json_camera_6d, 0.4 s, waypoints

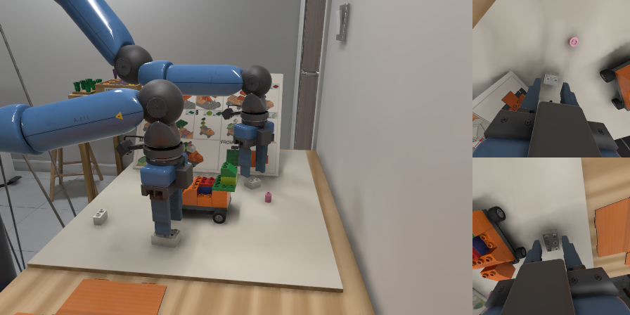R -126 119 631, -1 93 36, -24 35 -91, 42. L 43 30 867, -1 93 36, -78 22 -59, 42. Base. Camera 396, 1 -93 -36
{"right": {"position": [-0.126, 0.119, 0.631], "rotation": [0.972, 0.095, -0.215, -0.235, 0.346, -0.908], "gripper": 0.042}, "left": {"position": [0.043, 0.030, 0.867], "rotation": [0.625, 0.285, -0.727, -0.781, 0.215, -0.587], "gripper": 0.042}, "base": [0.000, 0.000, 0.000]}

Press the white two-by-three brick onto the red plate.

{"right": {"position": [-0.127, 0.150, 0.644], "rotation": [0.972, 0.096, -0.215, -0.235, 0.346, -0.908], "gripper": 0.042}, "left": {"position": [0.043, 0.030, 0.867], "rotation": [0.624, 0.286, -0.727, -0.781, 0.215, -0.586], "gripper": 0.042}, "base": [0.000, 0.000, 0.000]}
